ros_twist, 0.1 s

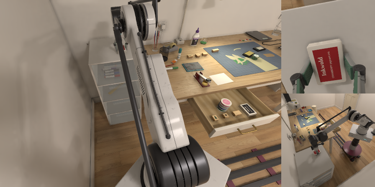R 774 -472 256, 0 0 -100, 57 82 0, 63. Base. Camera 32 141 780, 45 -50 -74, -75 -66 0

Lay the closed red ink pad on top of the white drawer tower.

twist: {linear: {x: -0.001, y: -0.001, z: -0.021}, angular: {x: 0.00, y: 0.00, z: 0.00}}
gripper: {position: 0.059}
cmd_vel: {linear: {x: 0.000, y: 0.000}, angular: {z: 0.00}}
